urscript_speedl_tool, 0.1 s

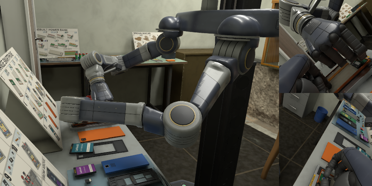R -105 359 817, 14 99 3, 37 -2 -93, 0, tips 18 36 106, 19 54 107, 6 45 63, -10 43 56, -22 41 51. L -190 358 789, -7 86 50, 10 51 -85, 0, tips 21 -44 80, 17 -48 125, 6 -44 75, -10 -40 66, -22 -39 60. Base. Camera 380, 1 30 95, 100 -3 0

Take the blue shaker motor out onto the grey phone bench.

speedl(in_tool([0.002, 0.000, -0.009, 0.00, 0.00, 0.00]), a=5) # right
rq_move(255) # right
set_thumb([0.000, 0.000, 0.000]) # right
set_index([0.000, 0.000, 0.000]) # right
set_middle([0.000, 0.000, 0.000]) # right
set_ring([0.000, 0.000, 0.000]) # right
set_little([0.000, 0.000, 0.000]) # right
speedl(in_tool([0.002, -0.017, -0.023, 0.00, 0.00, 0.00]), a=5) # left
rq_move(255) # left
set_thumb([0.000, 0.000, 0.000]) # left
set_index([0.000, 0.000, 0.000]) # left
set_middle([0.000, 0.000, 0.000]) # left
set_ring([0.000, 0.000, 0.000]) # left
set_little([0.000, 0.000, 0.000]) # left
set_base([0.000, 0.000, 0.00])
